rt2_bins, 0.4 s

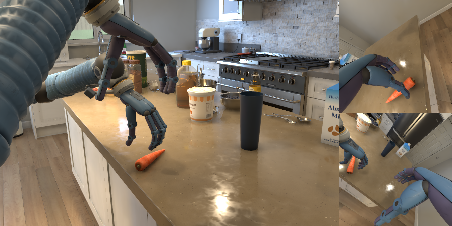R 650 -404 280, 0 0 -100, 100 0 0, 116, tips 15 -27 139, 23 111 142, 6 111 142, -11 111 137. L 737 -197 81, 0 0 -100, -59 81 0, 65, tips 15 -2 143, 23 -82 142, 6 -82 142, -10 -83 137. Camera 436 -966 403, 44 85 -28, 88 -47 -3

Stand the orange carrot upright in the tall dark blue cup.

0 128 128 128 128 128 128 0 128 128 128 128 128 128 128 128 128 128 128 128 129 128 110 128 128 128 131 128 125 129 128 133 128 128 132 128 128 132 128
